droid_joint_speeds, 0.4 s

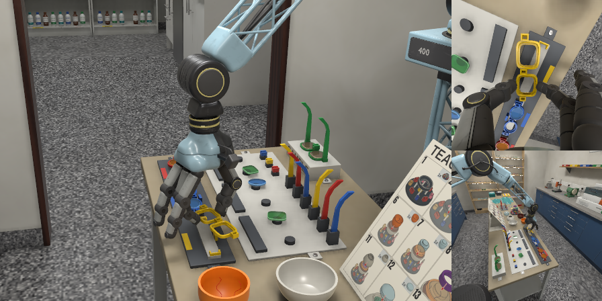R joints -7 63 -8 72 16 46 -11, 878 52 56, -1 8 -100, 100 4 0, 37, tips 0 -31 175, 30 100 175, 0 29 178, -30 95 176. Torso joints 664. Base. Camera 1350 908 630, -47 -78 -41, -86 50 3

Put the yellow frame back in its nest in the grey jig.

[-0.04, 0.06, -0.11, -0.03, 0.17, -0.05, 0.52, 0.86, 0.000, 0.000, 0.000, 0.000, 0.000, 0.000, 0.000, 0.000, 0.000, 0.000, 0.000, 0.000, 0.000, 0.000, 0.000, 0.000]
